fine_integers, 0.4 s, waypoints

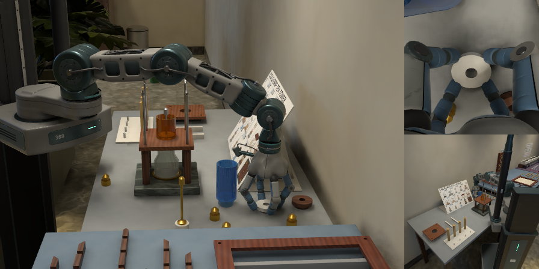R 674 306 739, 0 0 -100, 54 84 -1, 51, tips 0 -35 157, 35 0 157, 0 35 157, -35 0 157. Base. Camera 1495 -813 1459, -65 68 -35, 72 69 0
67412,30598,73916,-8887,-30107,80,5090,0,-3523,15653,3468,0,15677,0,3466,15663,-3528,0,15661,0,0,0

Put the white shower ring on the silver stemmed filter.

67418,30613,75201,-9084,-30062,56,3634,0,-2345,15251,1740,0,15052,0,1696,15022,-1717,0,15033,10,2,1
